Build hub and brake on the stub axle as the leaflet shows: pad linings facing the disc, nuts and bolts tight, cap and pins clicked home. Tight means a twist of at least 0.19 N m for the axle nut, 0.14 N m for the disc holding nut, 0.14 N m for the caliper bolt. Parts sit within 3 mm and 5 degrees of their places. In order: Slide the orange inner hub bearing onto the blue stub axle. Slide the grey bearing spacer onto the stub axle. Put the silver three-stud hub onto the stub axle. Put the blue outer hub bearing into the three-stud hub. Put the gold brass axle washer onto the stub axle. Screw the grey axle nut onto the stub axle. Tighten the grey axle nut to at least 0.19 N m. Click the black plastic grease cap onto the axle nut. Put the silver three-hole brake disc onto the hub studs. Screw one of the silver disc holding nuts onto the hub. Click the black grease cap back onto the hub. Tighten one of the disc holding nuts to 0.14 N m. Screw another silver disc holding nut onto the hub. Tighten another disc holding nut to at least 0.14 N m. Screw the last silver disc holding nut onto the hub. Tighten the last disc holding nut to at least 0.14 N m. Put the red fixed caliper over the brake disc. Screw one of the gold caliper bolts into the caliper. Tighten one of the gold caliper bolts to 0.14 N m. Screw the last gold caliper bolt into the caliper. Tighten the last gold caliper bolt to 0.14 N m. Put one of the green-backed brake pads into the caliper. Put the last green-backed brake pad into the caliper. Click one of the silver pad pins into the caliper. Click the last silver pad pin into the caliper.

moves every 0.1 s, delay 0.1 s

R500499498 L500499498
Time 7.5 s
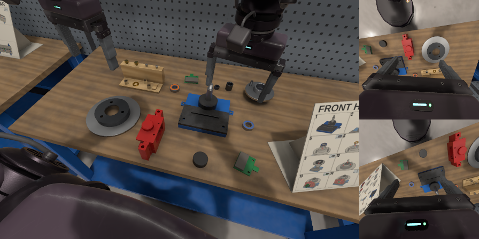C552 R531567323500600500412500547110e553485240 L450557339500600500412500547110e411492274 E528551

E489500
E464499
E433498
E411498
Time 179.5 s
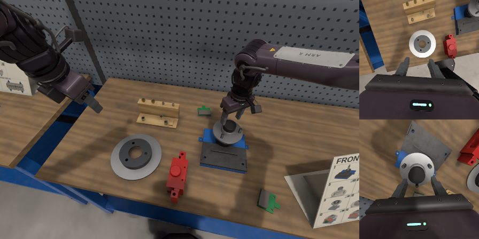C551 R550636358497600500415498448063e590541300 L439590331511597524583504444066e380521260 E500550

R469508493502454505540 L491558508499523495540e488536508
R469508494503453506540 L492559509500523495530e489542510
R469508493504452506540 L492559508501523494500e492538508
R470508492506452506537 L492558508502523493500e497531509
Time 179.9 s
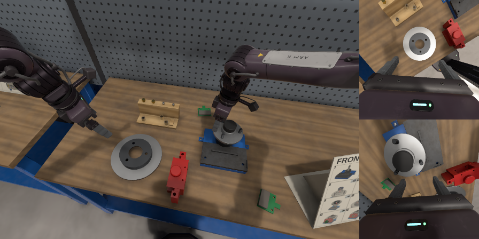C551 R536640356489599499471496404087e586540301 L436616334526595515558497419110e376537262 E500550

R470507492507452506500e485496505 L492557508503523493500e501525513
R471508493507453506500e483497506 L492558507503523492500e505523517
R470508494508453507500e486505506 L493558508504522492500
R470509493509453507500e489506505 L493556509505521492500
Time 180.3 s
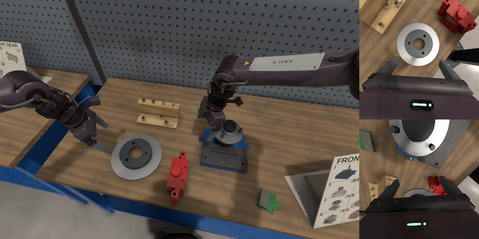C551 R522643353481598498542507410109e581539304 L432642338541591507526496404110e378547269 E500550

R470508493511453507500e489508505 L495549507505517493500
R470508493512454506500e488508505 L497540505504512495500
R470508492513454506500e486507505 L499528502503507497500
R470508492513454507500e486508505 L500518500
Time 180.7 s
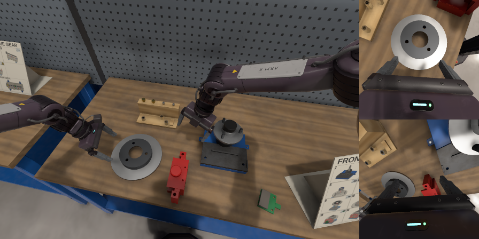C551 R508647350472596499589525462109e576541305 L430661341549587503507500400110e382554276 E500550

R470507492514454507500e486510505 L501509499
R470507493516455507500e484511505
R470508494517455507500e484509504
R471509493517455507500e484513504 L501499499500500500500
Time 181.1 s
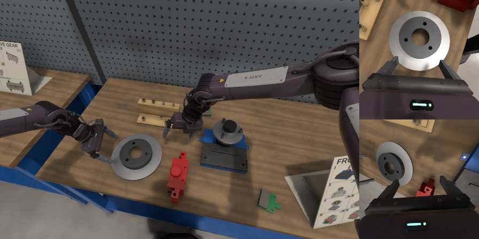C551 R495651348464593498587535534109e570545307 L430663341549587503506500400110e383555278 E500550

R470508493518456507500e485513504
R470507494519457507500e481511503
R471508493520457507500e482514502
R471508493521458507500e484514503
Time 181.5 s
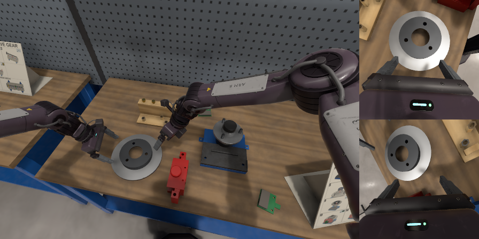C551 R481655346456590497541523588109e563550308 L430664341550587503506500400110e383555278 E500550

R474509494520463507500e484514502
R479512494517469505500e486518500
R488514496511481503500e489518500
R495515497504492502500e492517499
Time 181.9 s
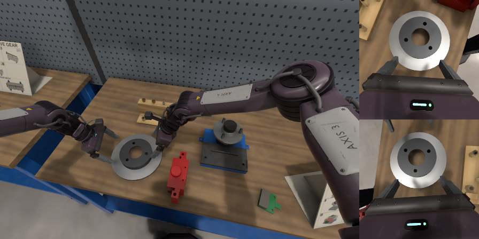C551 R471661344451587497496501600109e558556309 L430664341550587503506500400110e383555278 E500550

R499509499
R501503499
hold
hold
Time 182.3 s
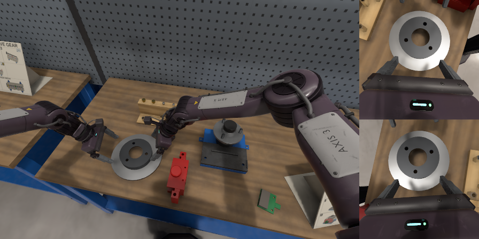C551 R471664344450587497494500600109e557559308 L430664341550587503506500400110e383555278 E500550

hold
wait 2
R502498498
hold
hold
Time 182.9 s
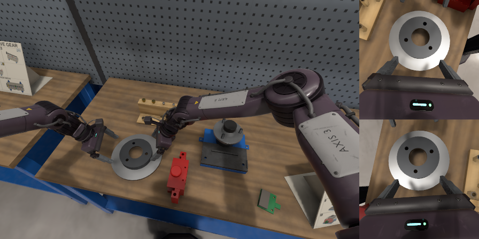C551 R471664343450587497494500600109e557558308 L430664341550587503506500400110e383555278 E500550

hold
R499505499 L504504499
R496511499 L507510499
R493516499501499500500 L509516500
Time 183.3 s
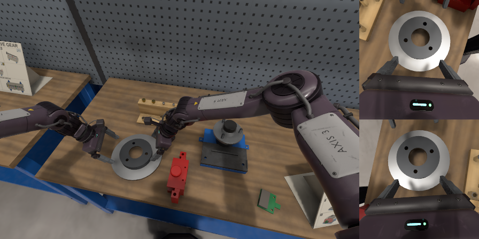C551 R470666344450587497494500600109e555560308 L431666341550587503506500400110e384556279 E500550

R492519499 L509518500
R493517499 L509516499
R495512498 L507512499
R497509498e493515497 L506508499
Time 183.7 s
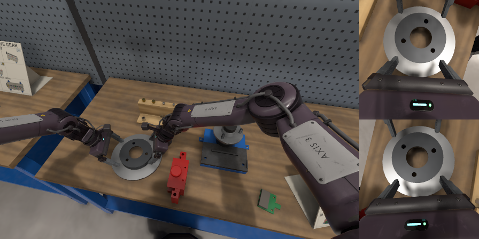C551 R467674343450587497493500600109e550566307 L434674341550587503506500400110e387561282 E500550

R498508499e494515496 L505507499
R498507499e493511496 L504507500
R497506499 L504507500
R496504498 L505504499
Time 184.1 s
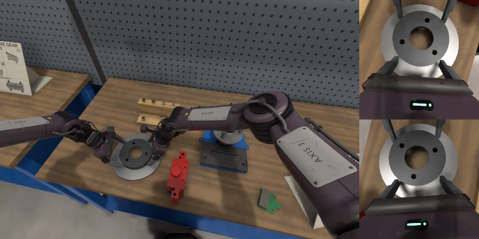C551 R465677344450587497493500600109e548571306 L436677341550587503506500400110e388563284 E500550

R494500498 L507500499
R492499498 L510498499
R489498498 L513498500
R486498498 L516498500
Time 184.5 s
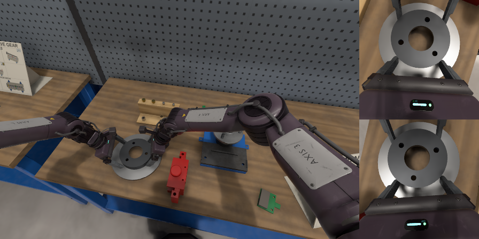C551 R464678344452588497493500600110e546571306 L436677342548588503507500400110e389563285 E500550

R482498498500500502490 L520498501500501498490
R480498498500501503490 L522499501501501497490
R478498497500501504490 L524499501501501496490
hold
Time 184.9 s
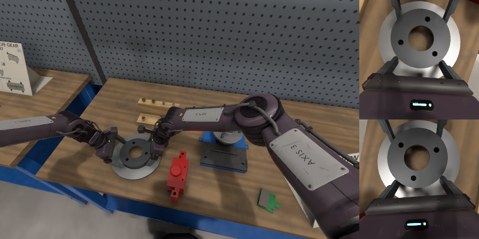C551 R464678345455589496493501600110e544571307 L436678343545589503507500400110e389563286 E500550

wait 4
R477498497 L525498501
R477497497
R476496497 L526496501
R475494497 L527494501
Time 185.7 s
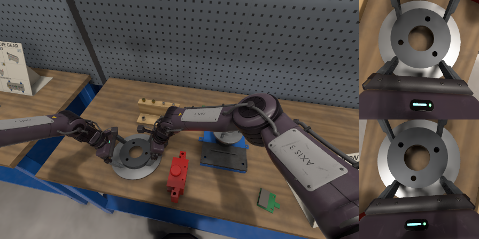C551 R464678345455589496493501600110e543571306 L436677342545589503507500400110e389562286 E500550

R475491497 L527491501
R475487497501501507500 L527488501
R476483496 L527483501
R476478495 L527478499
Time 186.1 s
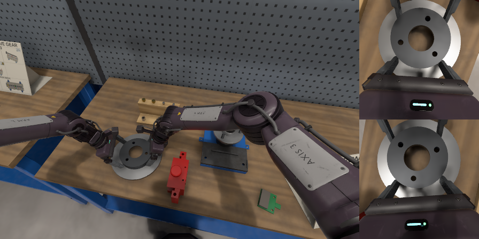C551 R465677343457590496493501600110e544569305 L437677341543590503508500400110e389561283 E500550

R476473493 L528475498
R476471493 L527475498
R476473494 L526478498
R476475495 L526480500
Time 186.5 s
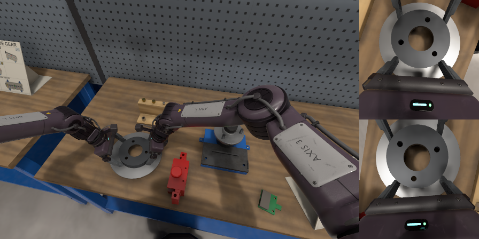C551 R465672343458591497493500600109e546565306 L437671340543590503508500400110e387558281 E500550

R475477496 L526482501
R475479496 L525484501
R476481496 L526485500
R476482495 L526487499
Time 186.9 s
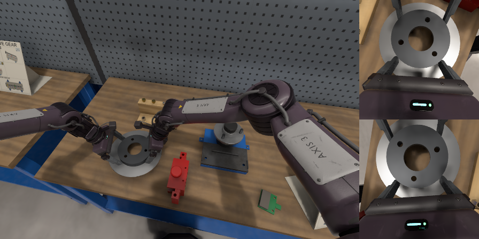C551 R465669343458591497493501600109e547563306 L437668340544590503508499400110e386557280 E500550

hold
L525489499
hold
hold
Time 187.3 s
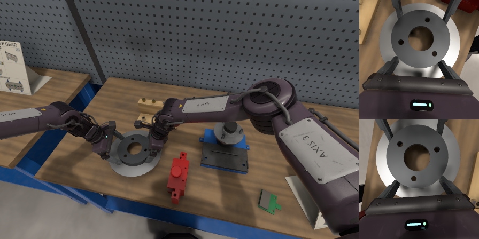C551 R465669343458591497493501600109e547563306 L437667340544590503508499400110e386556280 E500550

R475483495 L527488500
R474481495 L528487500
R473478495 L529484500
R473476495 L530482500502503491500
R473474495 L530479500
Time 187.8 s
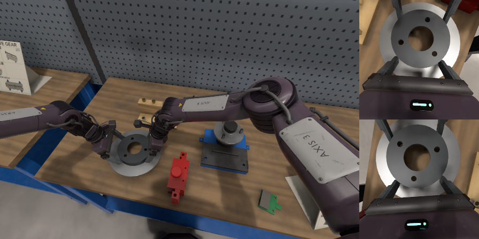C551 R465667343459591497493501600109e548561306 L437666340543590503508499400110e386556280 E500550

R473472495501500509500 L531477500
R474470495 L531475500502503491500
R474468494 L530473500502503490500
R475465495501500510500 L531471500
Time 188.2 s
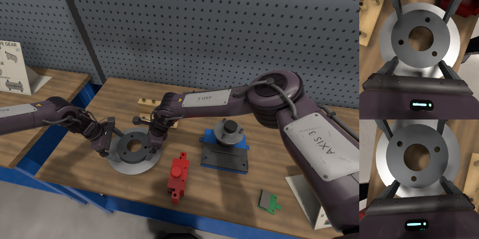C551 R466662343460592497493500600109e549557307 L438661341544590503508500400110e384553278 E500550

R476464495501500509500 L531469500502503490500
R479462495 L533467500
R481462495501500510500 L535467500503503491500
R485463497 L538468501
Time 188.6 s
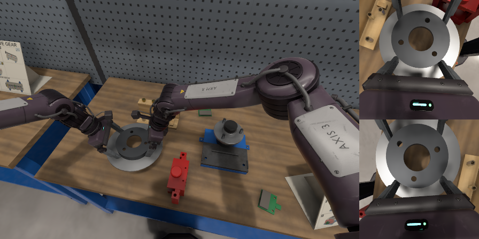C551 R468653343461592497494500600109e553550307 L440652341546589503508499400110e383550276 E500550

R488464497501500510500 L540469502
R491466497 L543471502
R492469498 L544473502
R493473498 L544476502
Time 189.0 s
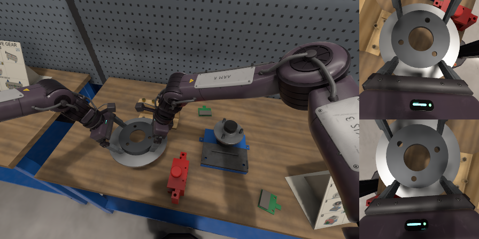C551 R475644344462592498494499600109e560544307 L446644342546589504508500400110e384548277 E500550

R492475498501500511500 L544478502
R491477497 L542480502
R489478497 L541480502503503493500
R487479497 L538482501
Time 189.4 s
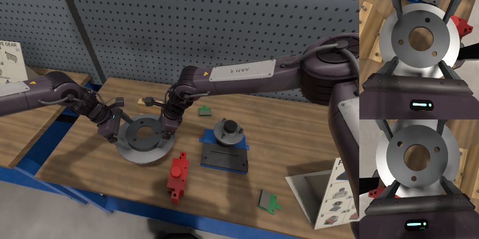C551 R482640345461592498494499600109e567541306 L454640343546589503508500400110e386547280 E500550

R486480497 L537482501
R484481497 L535483500
R482482496 L533484500
R479483496501499511500 L530486500
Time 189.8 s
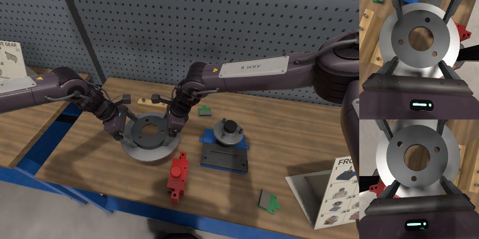C551 R486638346461592498494499600109e570540305 L458637344545589504508500400110e387546281 E500550

R477483496 L528486500
R476484496
L526487499
hold
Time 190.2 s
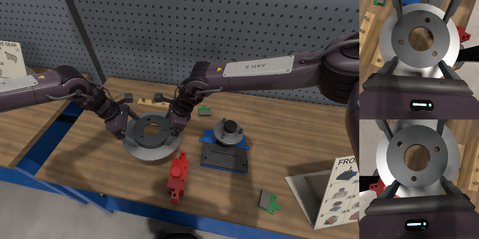C551 R488638346460591498494499600109e572540305 L460637344546589504508500400110e388546282 E500550

hold
R476484495 L527487499
R478483496 L529487499e506499507
R480482496 L531486500
R482482496 L532485500
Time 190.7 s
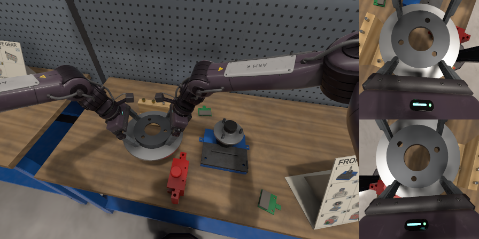C551 R489637346460592499494499600109e573539304 L461637344546589504508500400110e389545283 E500550

R484482497 L534485500
R486481497 L536484501
R488480497 L538483501
R490480498 L539483501
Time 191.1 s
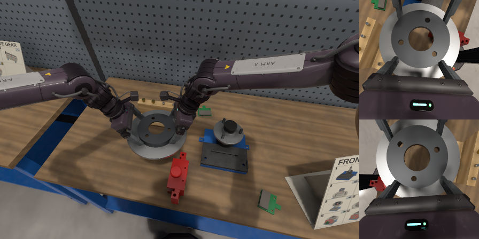C551 R494636347459591499495499600109e576538303 L465635345546589503508500400110e391545285 E500550

R492480498 L542482501
R494479498 L544481502
R496478499 L546480502
R498478499 L548480502503502492500
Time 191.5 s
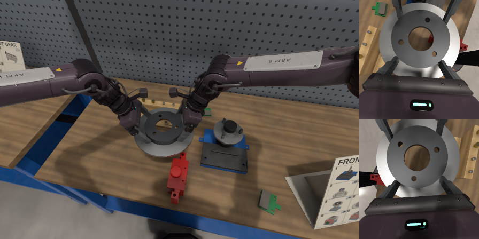C551 R501633348459591499495499600109e582536301 L473633346545589503507500400110e395544289 E500550

R501478499 L550480503
R502480500 L552480503
R504482500 L553480503503502492500
R504483500501499509500 L553481503
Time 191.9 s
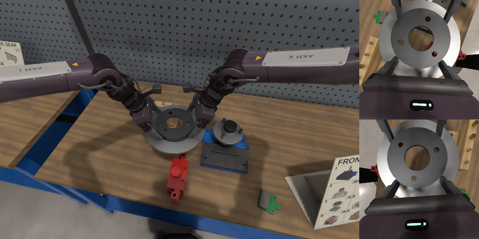C551 R512630350459591499495499600109e589534297 L484630348545589503508500400110e401543294 E500550

R504485500 L554482503503503492500
R504486500501499510500 L553484503
R504487500501499510500 L553484503503502492500
R504487500 L554484503503502492500
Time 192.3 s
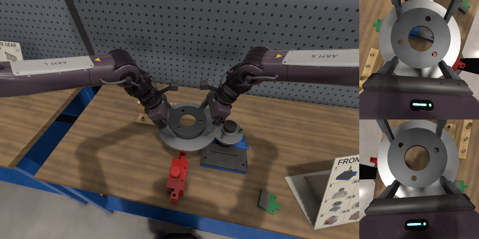C551 R525629351457590499496499600109e596534293 L497630350543590503507500400110e411543300 E500550

R504488501501499509500 L554484503503502492500
R504488501e511510495 L553485503503502492500
R504488500e511511495 L553484502503502492500
R504488500501499509500e508508496 L553484502
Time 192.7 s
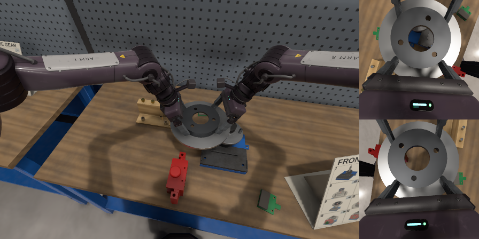C551 R537629353456590499497499600110e602535289 L509629352541591502506500400110e422543304 E500550

R504488500e508508496 L553483502503502491500
R503489501502498509500e508513497 L553484502
R503489501 L552484501502502492500
R503489500501498508500 L552483501
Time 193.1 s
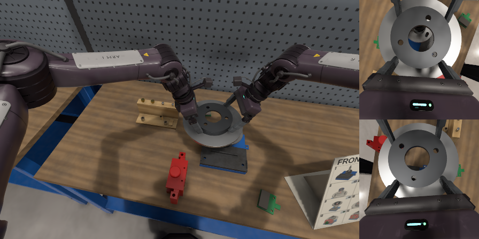C551 R549629355454589500498499600110e606537285 L521629354540592502504500400110e435544307 E500550

R502488500501498508500 L551483501
R500489500 L549484500503501491500
R497490500502498508500 L547485500
R495490499501498509500 L545487499502501491500
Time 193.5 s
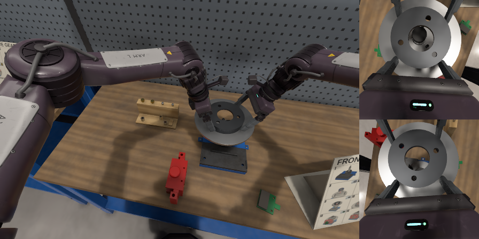C551 R560629356453588501499499600110e608537283 L532629356539592502503501400110e447544307 E500550

R492493499 L542490499502501491500
R489496499 L538494498
R484500498 L534497497
R480501498 L530498497
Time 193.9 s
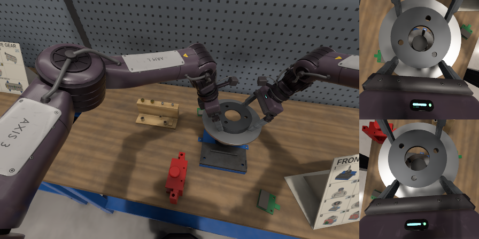C551 R567632357452588501500499600110e608539283 L539632357538592502503501400110e455547306 E500550

R476501497 L526498496
R474500496 L524498495
R474498496 L524496495
R474495496 L524494495
